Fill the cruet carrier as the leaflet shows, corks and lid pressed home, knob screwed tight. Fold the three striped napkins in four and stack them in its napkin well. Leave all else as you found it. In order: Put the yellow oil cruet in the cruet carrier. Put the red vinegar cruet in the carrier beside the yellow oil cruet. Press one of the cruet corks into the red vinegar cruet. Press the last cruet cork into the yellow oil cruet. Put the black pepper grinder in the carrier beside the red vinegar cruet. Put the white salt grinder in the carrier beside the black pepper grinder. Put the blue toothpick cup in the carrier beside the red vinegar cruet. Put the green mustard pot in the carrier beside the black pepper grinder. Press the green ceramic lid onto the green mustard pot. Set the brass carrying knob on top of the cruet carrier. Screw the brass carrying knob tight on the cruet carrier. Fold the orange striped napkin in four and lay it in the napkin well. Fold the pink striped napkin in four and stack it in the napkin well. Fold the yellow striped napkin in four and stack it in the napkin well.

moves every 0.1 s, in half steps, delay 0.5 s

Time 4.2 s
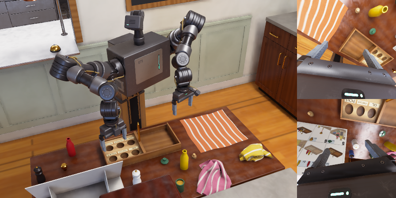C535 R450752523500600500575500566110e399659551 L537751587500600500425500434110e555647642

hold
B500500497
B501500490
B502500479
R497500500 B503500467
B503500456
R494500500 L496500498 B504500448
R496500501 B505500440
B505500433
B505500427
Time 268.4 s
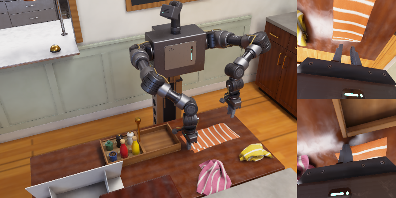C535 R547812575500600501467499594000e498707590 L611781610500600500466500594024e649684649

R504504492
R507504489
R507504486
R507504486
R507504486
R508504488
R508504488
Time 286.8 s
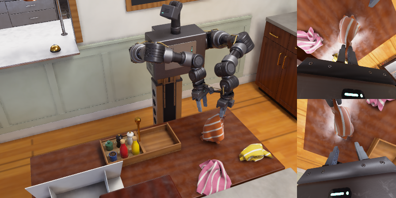C535 R568762603518598487440500420050e501670600 L592762586493600506560500580009e622678638

R473486499505528503500e488484505 L500492500
R471494496505534503500 L500492500
R468498496505538503500 L500490500
R466500497507538505500 L501490502
R466498497507540505500 L498486501499498498500
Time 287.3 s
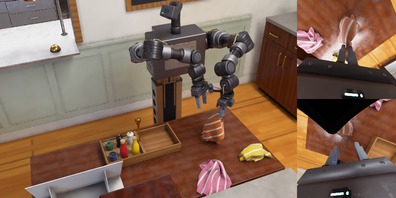C535 R566756604517598486437500422050e498665602 L592761586493600505560500580009e622677638

R468498496507540505500 L498482501498498494500
R468498496505540503500 L498478501495500491500
R468498496505538503500 L497476503494500490500e492472512
R468498496505538503500 L495474504492500491500e489466512
R469498497508538504500 L495472504492500491500e486462514
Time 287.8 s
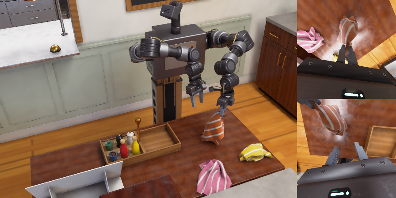C535 R559754603510599487417501444050e495664602 L592759586493600505560500580009e621676639

R472498495510536502500 L497472503494500490500
R474498491512536498500 L497474503494500490500
R477498488512536495500 L497474503494500490500
R478498487513536494500 L497474503492500491500
R481498487516536494500e457512489 L497472503492500491500
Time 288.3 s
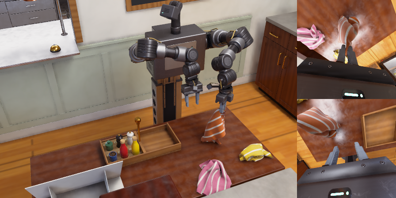C535 R551754602504599490404501473050e491664601 L591753586500600501559500580009e619669641

R481498487516536494500 L497472503492500491500
R481498487515536493500 L495472504494500490500
R480498486515536493500 L495472504494500490500e478470514
R480498486515536493500 L494472502494500490500e475466516
R480498486515534493500 L496472501492500491500e477466517
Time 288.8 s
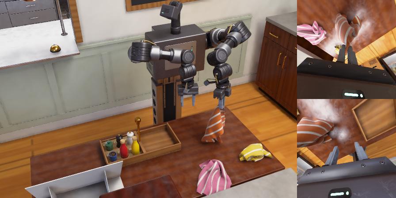C535 R545753600505600499400505504050e482667598 L591747587508600494559500580009e616664644

R483498486515534493500 L497472503492500491500
R483498486515536493500 L498472504494500490500
R481498484515536493500 L498472504494500490500
R481498484515536493500 L497472503494500490500
R481498484515534493500 L496472501492500491500
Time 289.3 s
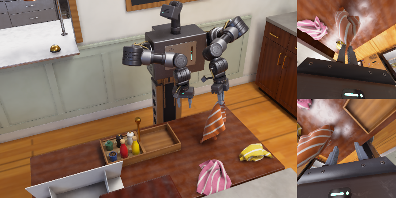C535 R541753597512599509406508534050e471672595 L590740587516598489559500580009e611657647

R483498486515534493500 L495474504492500491500
R484496485515536493500 L497472503492500491500
R484498485516536494500 L498472504494500490500e470476517
R483498483516534494500 L497472503494498490500e466474521
R481498484513532494500 L495474504494498490500e468474522
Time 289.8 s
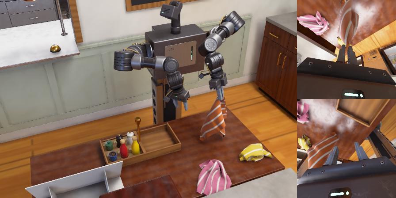C535 R536753593522596516421508561050e459677594 L589734588524596483559500580009e607652650

R485496489510524494500 L497480503494500492500e479482515
R492498494507516496500 L498486501
R500498497504508499500
R502500499 L503498500500500500500
hold
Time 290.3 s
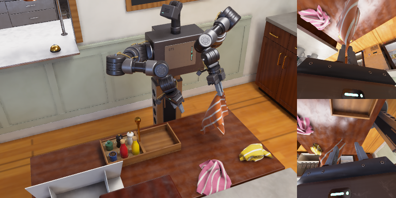C535 R532752589533592521442502581050e449683595 L588727589531592477559500581009e600646654

hold
hold
hold
hold
hold
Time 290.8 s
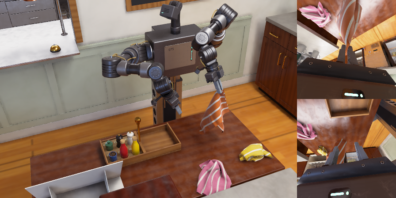C535 R531752588537591521451500587050e446685595 L588725589534591475559500581009e599645655

hold
hold
hold
hold
hold
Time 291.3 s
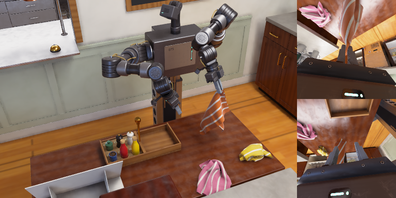C535 R530752588537591521451500587050e446685595 L588725589534591475559500581009e599645655

hold
hold
hold
hold
hold
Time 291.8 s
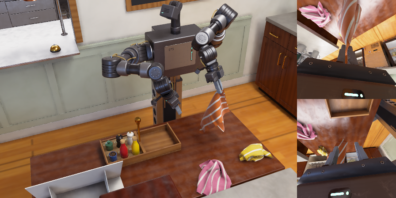C535 R530752588537591521451500587050e446684595 L588725589534591475559500581009e599645655

hold
hold
hold
hold
hold
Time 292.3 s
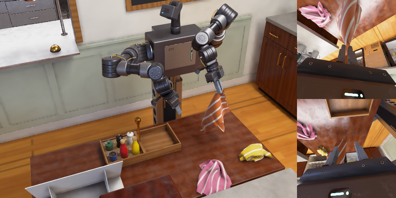C535 R530752588537591521451500587050e446684595 L588725589534591475559500581009e599645655

hold
hold
L494500505501498502500
L485502510503496503500
L470504517504494507500
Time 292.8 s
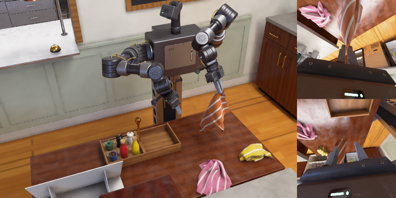C535 R530752588537591521451500587050e446684595 L588725589534591475559500581009e599645655

L457504523506492510500
L448504531508490512500
L445506534509488513500
L445506534507488515500e487496503
L443506532509488516500e484492509
L445504531507490515500
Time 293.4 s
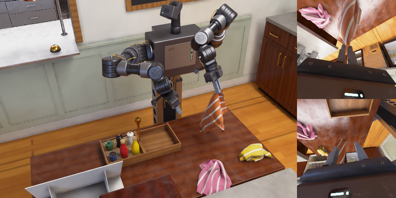C535 R530752588537591521451500587050e446684595 L584725591532592477557501582009e598645655

L445506534509490513500
L448506531509490513500
L451508529509490513500
L467514520506492510500
L485522513504494507500
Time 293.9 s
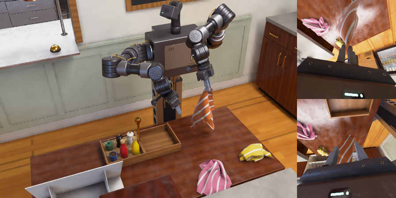C535 R530752588537591521451500587050e446685595 L571727599523596486549501587009e595645656

L504530502
L517534496
L526536491501500502500
L529538491
L534538487501498502500
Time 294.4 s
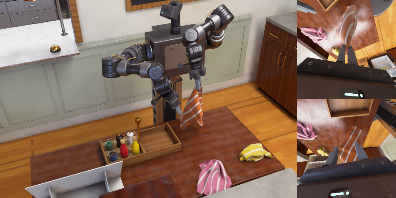C535 R530752588537591521451500587050e446685595 L560729605514599494542500591009e595647654

L537538487
L540538485500500503500
L541540486500500503500
L542540485
L542540485501498502500
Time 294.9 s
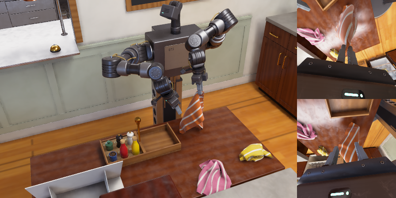C535 R530752588537591521451500587050e446685595 L565738604513599495541499591009e601652650

L542538485501498504500
L542538485
L544538487501500504500
L544540487
L542540485
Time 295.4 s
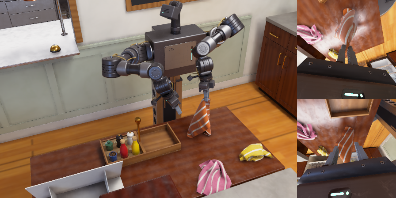C535 R530752588537591521451500587050e446685595 L574747600511599495540500591009e609658646

L542540485501500502500
L542538485500498503500
L542538485501498504500
L541540486
L544540487501500502500
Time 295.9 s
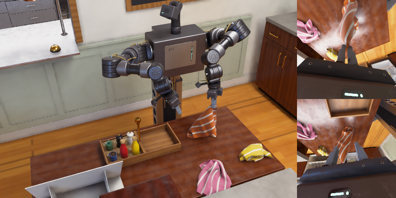C535 R530752588537591521451500587050e446685595 L585757597508600497540500592009e617665643

L542540485501500502500
L542538485500500503500
L542538485501498504500
L542538485
L542540485
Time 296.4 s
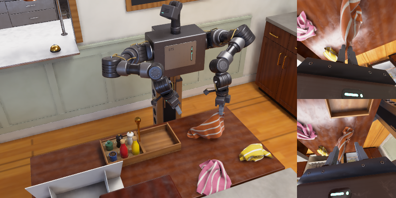C535 R530752588537591521451500587050e446685595 L595766593506600498539500592009e624672641

L540540485500500503500e526546494
L541540486e529552494
L542540485501500504500
L544540487
L542540485501498504500
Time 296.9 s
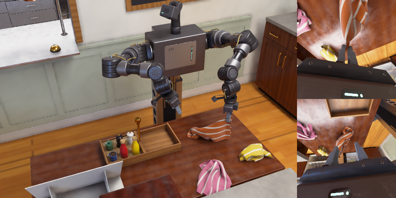C535 R530752588537591521451500587050e446685595 L605776589503600499539500592009e629680640

L539540488501498504500e515548496
L538540486502498506500
L539542488504500507500
L538542486504500507500
L537544487502500509500e499558496
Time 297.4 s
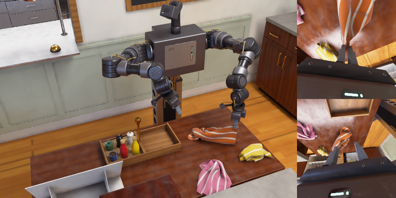C535 R530752588537591521451500587050e446684595 L615786585501600500538500592009e634690639

L537544487502500509500e493556495
L536542490503500510500e488554495
L533540490504500507500
L525530492502500506500
R500498500 L518520493501500504500
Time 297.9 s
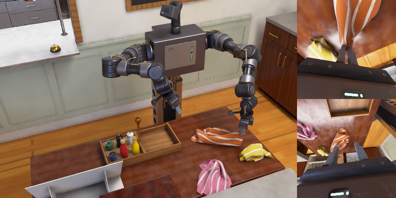C535 R530752588537591521451500587050e446684595 L624795582495600503538499593009e635702637

hold
hold
hold
hold
L500500500
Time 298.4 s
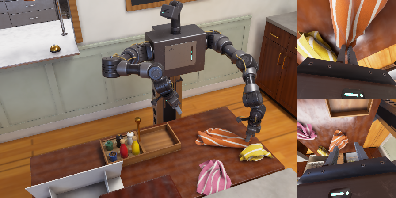C535 R530752588537591521451500587050e446685595 L632805579488599505538500593009e631713635

R503502500 L500500500500500500540
R506506500500498500500 L500498500500500500540
R511512501498494501500 L501496502500500500534
R518520500497490503500 L501492502
R524526501497488503500 L498484501
R527528501497488503500 L498472501
R527528501497486503500e539502490 L495458504500498500500
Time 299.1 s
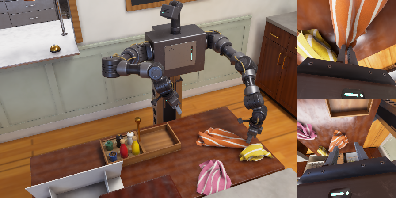C535 R531752588537591521451500587050e447685595 L632805579487599505538500593024e631714635

R527528501497486503500e542502491 L491450508
R527530501497486503500e542504491 L485452513501492502500
R527530501496486501500 L477464522501484502500
R526530499495488504500 L468478530500474503500
R528528499495488504500 L460486536500468503500
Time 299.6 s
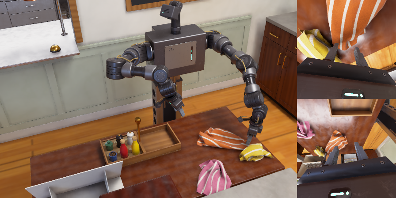C535 R536757588533592522443500582050e455686593 L632802579487599505538500593050e633710636

R530528501497486503500 L456492540500464506500
R527530501497486503500 L454494542500462506500
R526530499497486503500 L453494540500462506500
R526530499497486503500 L453494540500462506500
R527528501497486503500 L453496540500462506500
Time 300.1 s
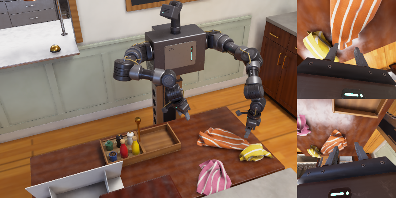C535 R542764587528593523434501575050e465687590 L627793584486599504525500597050e643702641

R527530501497488503500 L454496542500462506500
R527528501495488504500 L454494542500462506500
R526530499494486502500 L454494542501462504500
R526528499496486501500 L454494542501462504500
R527530501497486503500 L453494540498462504500e512504511
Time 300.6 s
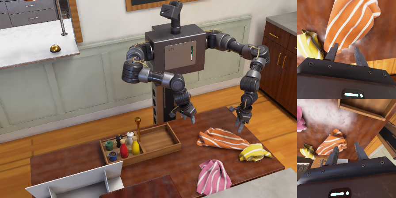C535 R548772587523594524426501567050e476690589 L616791593482598498494501600050e655705648

R528528499497488503500e546508505 L453494540498464504500
R528530499497486503500 L454496542500462506500
R527526498497486503500 L456494540500462506500
R524530501497486503500 L458498541501464504500
R523524499497490503500 L463496534501470504500
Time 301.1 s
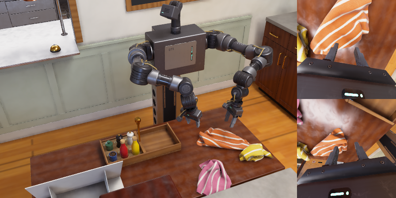C535 R555779587518595524419501558050e486693589 L605790603480598491463501593050e660707652

R516518500497492503500 L471498525500478503500
R510510499 L483498514500486503500
L492498506
hold
hold
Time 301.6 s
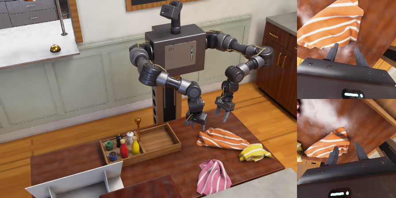C535 R561786587513596524413500549050e498696591 L595789613481597484437501578050e660708652

hold
R499506498497500500496
R500516497493500504500
R502532493485500507500
R505544490479500510500 L500500500
R505552488476500512500
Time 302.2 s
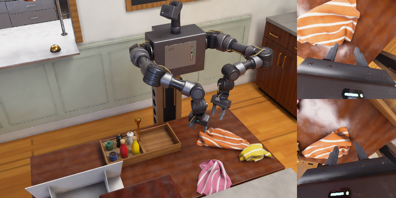C535 R563788587512597523411500546050e500696592 L592789616481596482431499572050e659709652

R504556486476500512500
R502552487479500510500
R502546490485500507500
R502540496491500505500
R502536499
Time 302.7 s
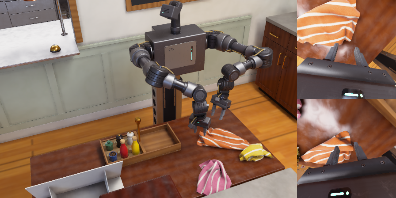C535 R564795585506599511411500546046e506699593 L592789616481596482431499572050e659709652

R500532500
R498528501
R500522500
R500516500
hold
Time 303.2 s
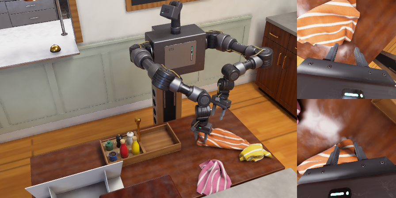C535 R564806583500600500411500547046e512706595 L592789616481596482431499572050e659709652

hold
hold
hold
hold
hold
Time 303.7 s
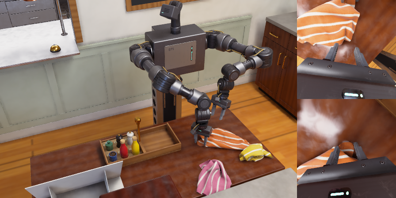C535 R564810583500600500411500547046e513709595 L592788616481596482431500572050e659709652

hold
R500498500
hold
hold
hold
